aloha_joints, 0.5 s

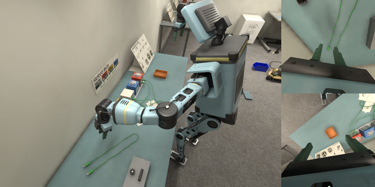R joints 127 33 -69 102 -67 115 -103, 406 -150 438, 0 0 -100, 0 100 0, 110. L joints 82 90 -68 71 79 -77 59, 368 762 168, 6 25 -97, -97 25 0, 36. Torso joints 463. Base. Camera -78 972 914, 45 -57 -69, -79 -62 0
[1.427, 1.566, -1.194, 1.241, 1.382, -1.336, 1.025, 0.33, 2.221, 0.579, -1.206, 1.789, -1.163, 2.012, -1.790, 1.00, 0.463, 0.000, 0.000, 0.000]

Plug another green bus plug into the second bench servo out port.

[1.427, 1.570, -1.194, 1.248, 1.382, -1.336, 1.029, 0.33, 2.222, 0.582, -1.205, 1.792, -1.161, 2.012, -1.789, 1.00, 0.463, 0.005, 0.078, -0.002]
